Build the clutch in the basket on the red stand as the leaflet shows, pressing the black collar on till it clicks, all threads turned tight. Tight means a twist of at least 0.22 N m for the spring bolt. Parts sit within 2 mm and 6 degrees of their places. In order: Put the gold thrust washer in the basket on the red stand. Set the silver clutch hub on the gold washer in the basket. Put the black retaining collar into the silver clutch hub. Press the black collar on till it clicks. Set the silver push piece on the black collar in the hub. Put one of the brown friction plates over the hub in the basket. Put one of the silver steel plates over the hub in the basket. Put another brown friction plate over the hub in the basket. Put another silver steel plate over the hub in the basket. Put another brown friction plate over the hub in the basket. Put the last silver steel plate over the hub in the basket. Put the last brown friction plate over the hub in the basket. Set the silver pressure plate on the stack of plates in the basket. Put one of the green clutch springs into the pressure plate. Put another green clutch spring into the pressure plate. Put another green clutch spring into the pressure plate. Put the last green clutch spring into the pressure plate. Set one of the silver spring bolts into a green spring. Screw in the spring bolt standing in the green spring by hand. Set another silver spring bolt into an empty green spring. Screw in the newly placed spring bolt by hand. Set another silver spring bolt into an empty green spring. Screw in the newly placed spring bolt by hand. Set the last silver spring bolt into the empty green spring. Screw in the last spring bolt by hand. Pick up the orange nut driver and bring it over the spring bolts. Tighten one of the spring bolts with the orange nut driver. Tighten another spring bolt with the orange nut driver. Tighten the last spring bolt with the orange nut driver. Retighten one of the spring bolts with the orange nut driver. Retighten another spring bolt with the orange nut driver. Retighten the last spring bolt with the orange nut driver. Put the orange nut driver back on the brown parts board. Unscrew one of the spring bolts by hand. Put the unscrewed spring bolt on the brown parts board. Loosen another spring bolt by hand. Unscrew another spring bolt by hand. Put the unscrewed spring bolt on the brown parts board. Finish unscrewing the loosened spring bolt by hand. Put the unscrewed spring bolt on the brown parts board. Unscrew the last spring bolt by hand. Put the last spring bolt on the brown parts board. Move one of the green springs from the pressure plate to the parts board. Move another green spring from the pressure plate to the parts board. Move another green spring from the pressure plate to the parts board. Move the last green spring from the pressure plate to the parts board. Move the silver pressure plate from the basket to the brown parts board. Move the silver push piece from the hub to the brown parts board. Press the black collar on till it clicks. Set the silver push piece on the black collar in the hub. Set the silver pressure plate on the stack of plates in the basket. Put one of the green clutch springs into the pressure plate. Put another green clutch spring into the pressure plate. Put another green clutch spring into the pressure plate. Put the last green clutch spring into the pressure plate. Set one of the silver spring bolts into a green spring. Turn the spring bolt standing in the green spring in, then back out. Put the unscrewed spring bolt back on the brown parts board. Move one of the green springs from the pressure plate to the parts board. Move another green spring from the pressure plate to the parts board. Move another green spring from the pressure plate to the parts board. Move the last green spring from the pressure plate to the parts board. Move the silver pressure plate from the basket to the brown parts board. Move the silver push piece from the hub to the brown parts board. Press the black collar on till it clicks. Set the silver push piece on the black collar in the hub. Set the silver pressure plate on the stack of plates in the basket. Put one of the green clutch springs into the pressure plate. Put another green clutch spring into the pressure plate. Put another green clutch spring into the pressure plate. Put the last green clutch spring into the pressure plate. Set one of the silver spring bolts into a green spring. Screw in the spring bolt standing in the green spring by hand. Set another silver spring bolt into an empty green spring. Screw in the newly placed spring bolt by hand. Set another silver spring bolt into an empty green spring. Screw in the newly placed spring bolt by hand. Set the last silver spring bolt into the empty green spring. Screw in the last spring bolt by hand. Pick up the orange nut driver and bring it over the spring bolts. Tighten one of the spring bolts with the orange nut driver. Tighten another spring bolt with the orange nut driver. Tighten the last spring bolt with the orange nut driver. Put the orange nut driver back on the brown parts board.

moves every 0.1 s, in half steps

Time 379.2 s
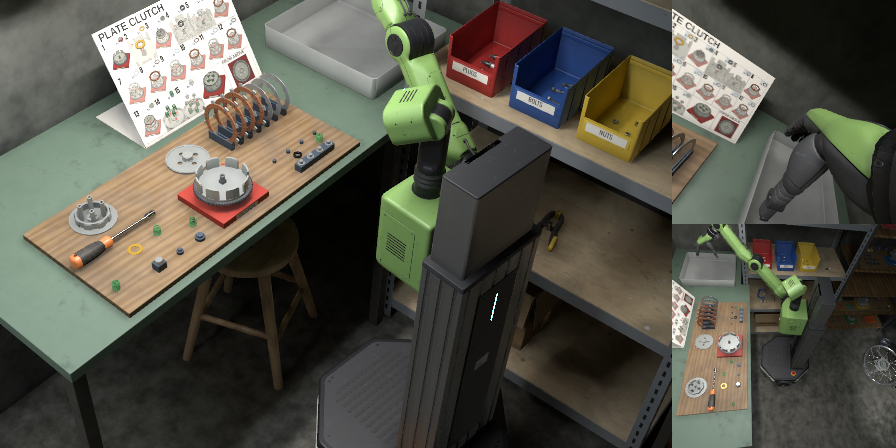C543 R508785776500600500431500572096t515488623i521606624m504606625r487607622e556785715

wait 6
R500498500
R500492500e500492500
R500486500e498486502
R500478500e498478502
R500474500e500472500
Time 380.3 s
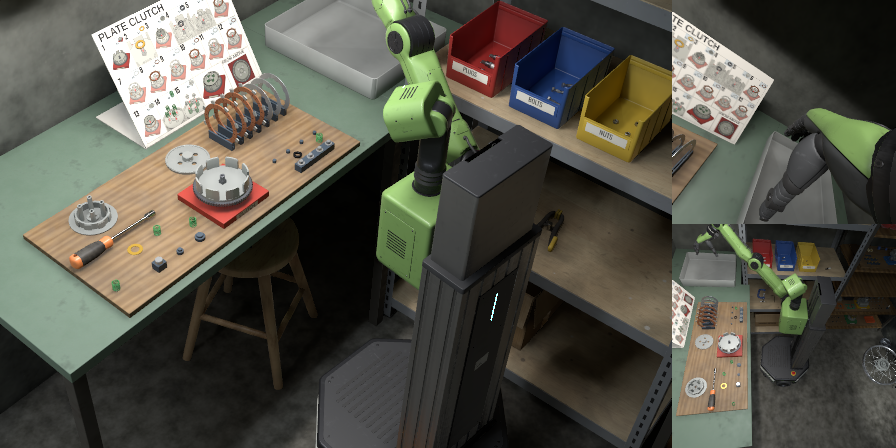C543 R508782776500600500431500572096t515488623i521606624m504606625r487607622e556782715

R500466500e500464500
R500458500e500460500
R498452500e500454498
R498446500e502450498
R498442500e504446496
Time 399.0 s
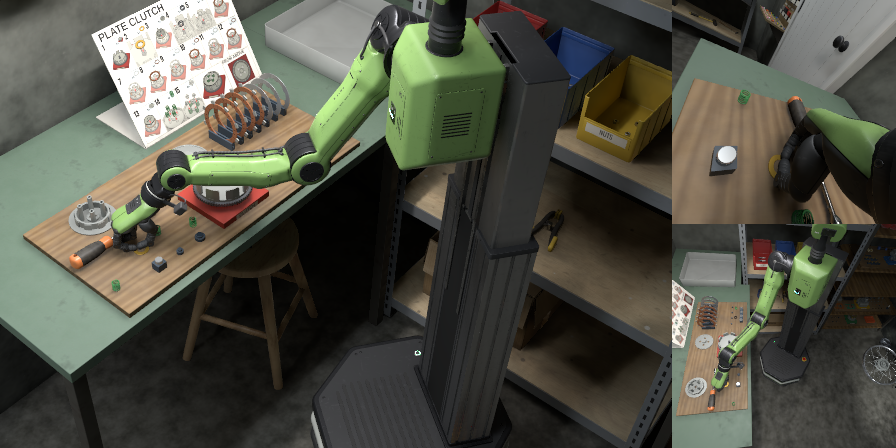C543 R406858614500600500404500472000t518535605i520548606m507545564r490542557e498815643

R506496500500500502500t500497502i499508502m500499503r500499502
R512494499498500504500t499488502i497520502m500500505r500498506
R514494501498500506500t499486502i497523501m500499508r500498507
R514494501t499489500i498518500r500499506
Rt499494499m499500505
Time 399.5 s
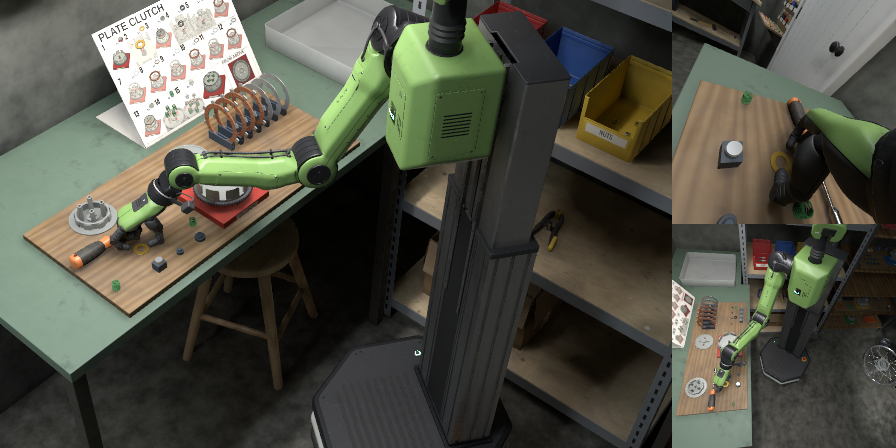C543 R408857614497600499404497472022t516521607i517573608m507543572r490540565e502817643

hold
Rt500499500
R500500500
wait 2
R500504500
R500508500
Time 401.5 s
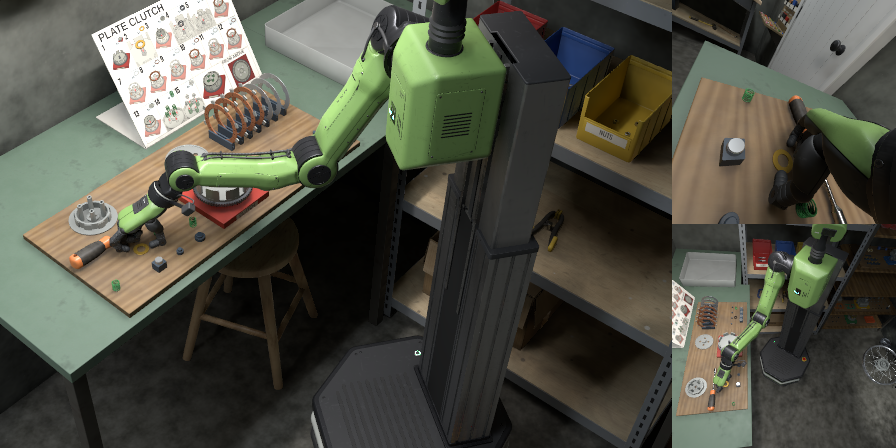C543 R408859614497600499404497472025t517519606i517574608m506544574r490540566e502818643

hold
hold
hold
hold
R500502500t501499501
hold
hold
Rt500499501
R502504498
hold
hold
R500504500
hold
hold
hold
hold
hold
hold
Rt501500500
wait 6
Rt502499501
hold
hold
hold
R500506498
R500508498500500498500
hold
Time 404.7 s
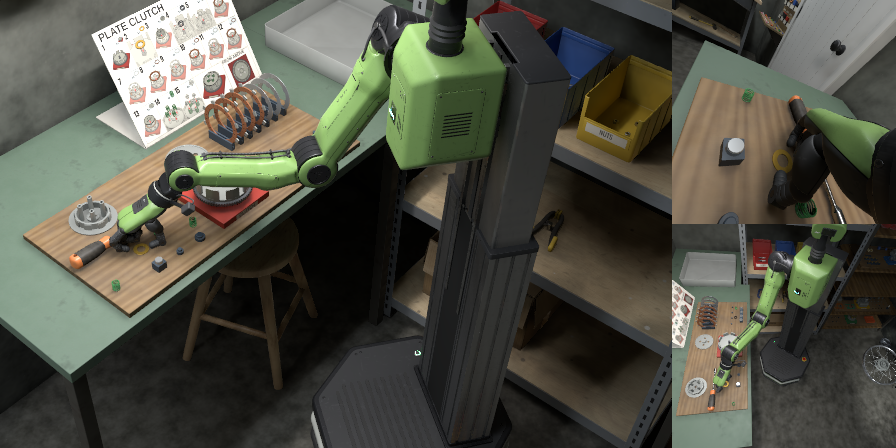C543 R408859614497600499404497472025t517519606i517575608m506544574r490540566e502817643

hold
hold
R502506500
Ri499500500
hold
Rt502499500
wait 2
Rt500504500i501495500
Rt499504500
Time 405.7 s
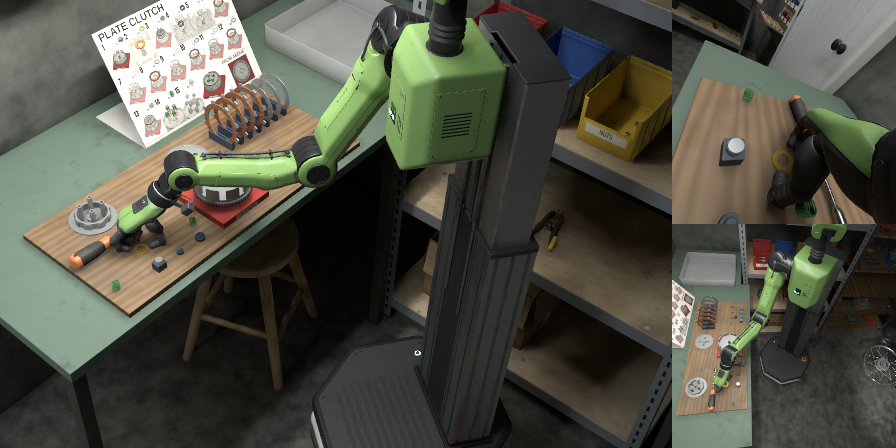C543 R408859614498600499404498472023t518520606i517572607m506544574r490540566e502817643

Ri501495500
R500506500i500495500
Rt499502501
Rt500504501i500495501
Ri500495501
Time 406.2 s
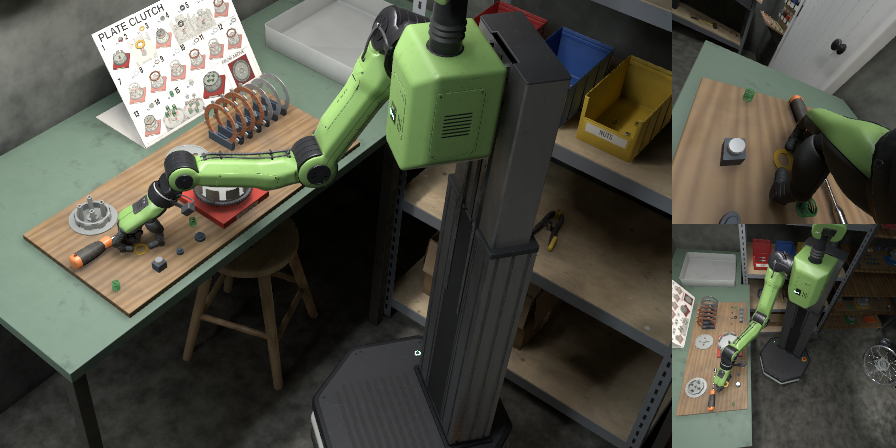C543 R408859614498600499404498472017t517523606i517566608m506544574r490540566e502817643

R498508500t500502500i500499500
Ri500498498m500500499
R500508500t500504499i501496498m501500497r500500497
Rt500503499
Rt500504499m500500497r500500497
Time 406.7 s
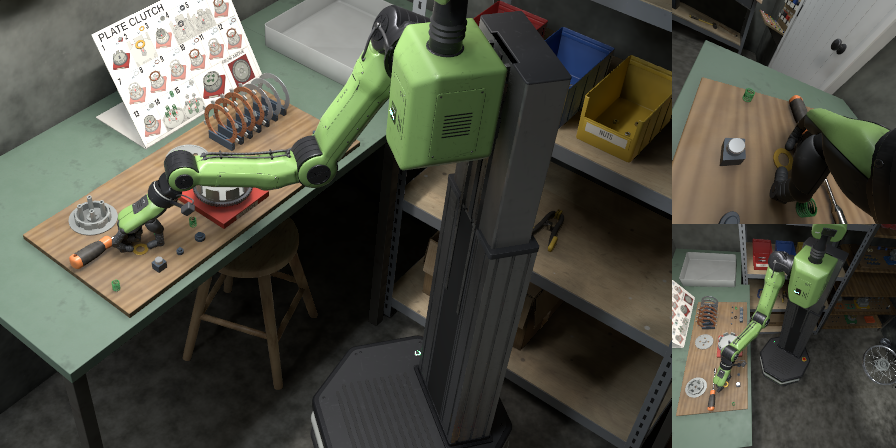C543 R408859614498600499404498472016t517524607i517567608m507544571r490540563e502817643

Rm500500497r500500497
hold
Rm500500497r500500497
hold
Rm500500497r500501498
R498500500
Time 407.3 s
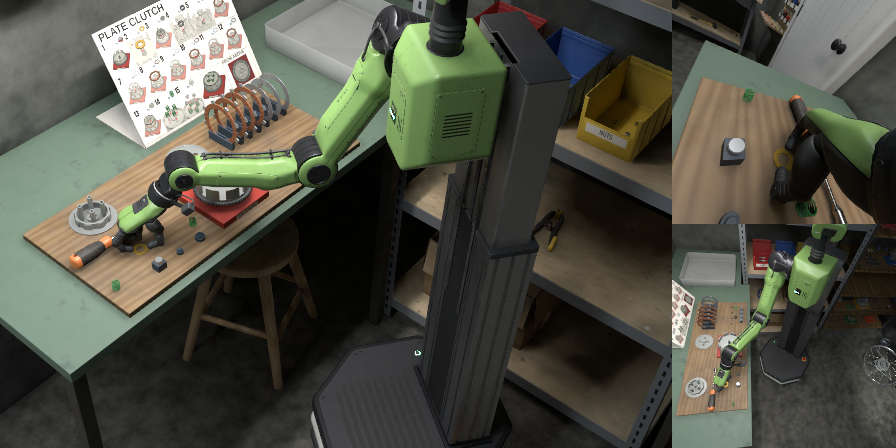C543 R408859614498600499404498472016t517524607i517567608m506544566r490541559e502817643

R498498500502498498500
R498494498m500501498r500501499
R500488498502498498500
R502478498t500502498m500500499r500501499
R500466500t500501499i500496499m500499501r500500501
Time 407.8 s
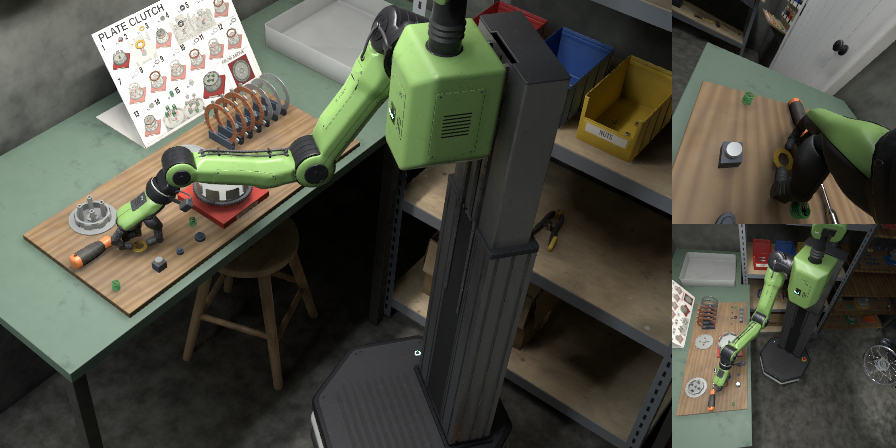C543 R408855614500600500404500471016t517524607i517567608m506545564r490542557e501817643

R500464500m500499503
R500468500r500499502
R500478500t500502499i500497499m500500502
R500488498m500500501r500500501
Rt501505501i501496501m500500507r500499507
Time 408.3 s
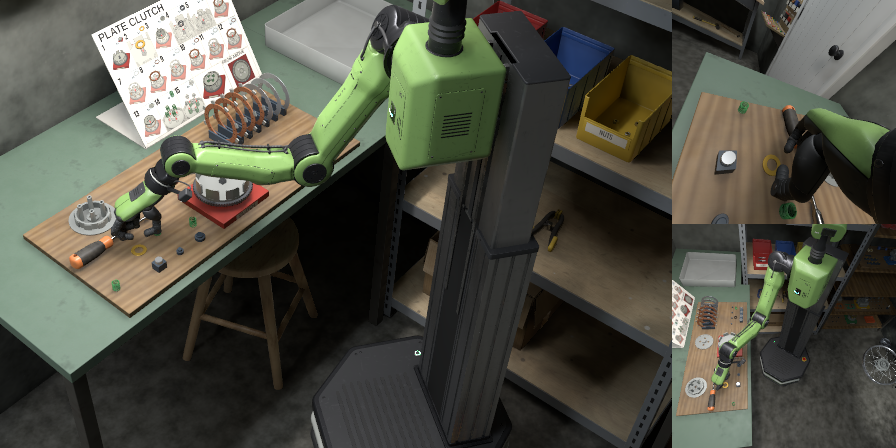C543 R408849614500600500404500471011t517527606i518562607m506544568r490541560e500816643

Rt501504501
Rt500504501i500496501
Rt500504500i500495500
Rt500504500i500495500
Rt500504500i501495500
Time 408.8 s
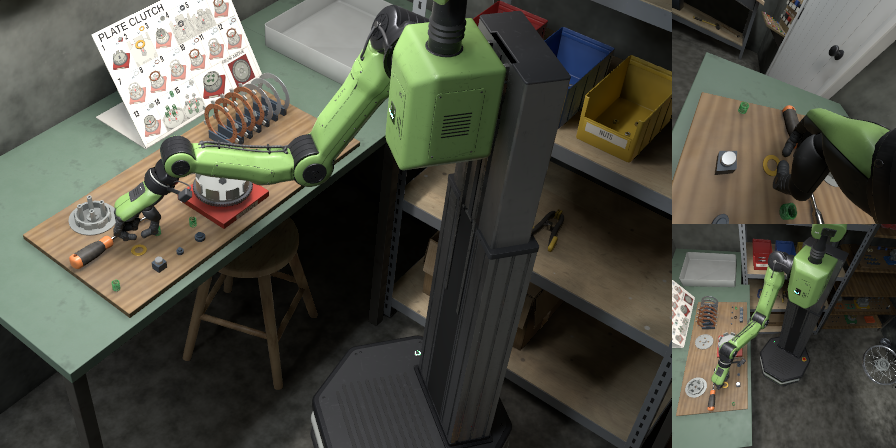C543 R408849614500600500404500471001t517533607i519555608m506544574r490540566e500816643

Rt500504500i501495500
hold
Rt500503499i500498499
Rt500503499
Rt500503500
Rt500504500
Rt500505500
Rt500501499i500498499
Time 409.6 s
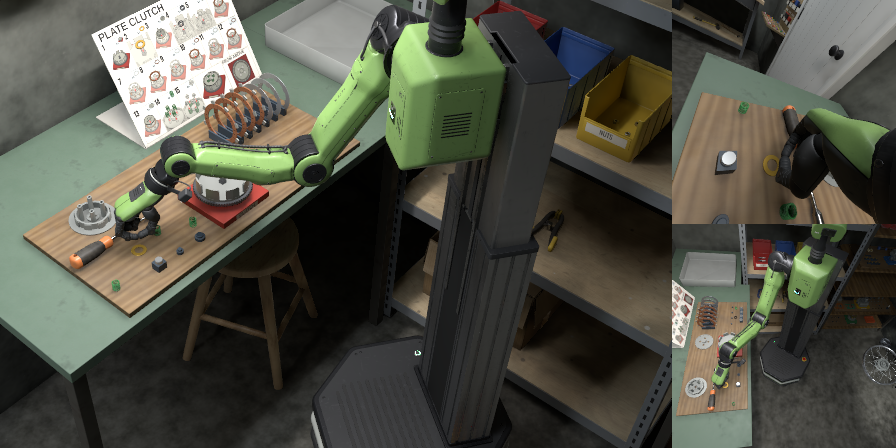C543 R408850614500600500404500471000t517541607i519552608m506544574r490540566e500816643

Rt501502498i501497498m500500498r500500498
Rr500500497
Rt500497501i500503500r500500498
Rt499489500i498514501m500500501r500500501
Rt497480501i497522501m500500502r500500502
Rt499484500i497520500r500500502
